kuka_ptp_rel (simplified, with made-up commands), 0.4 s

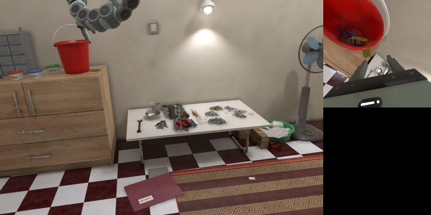R joints -36 12 -23 26 -72 -34 137, 618 331 981, 58 -8 -81, 66 -54 52, 68. Torso joints 290. Base. Camera -1153 4 1065, 94 -7 -34, -9 -99 -6

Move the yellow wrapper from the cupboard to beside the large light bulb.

PTP_REL {A1 16.03, A2 -3.97, A3 -6.25, A4 1.21, A5 15.06, A6 3.52, A7 -11.82}
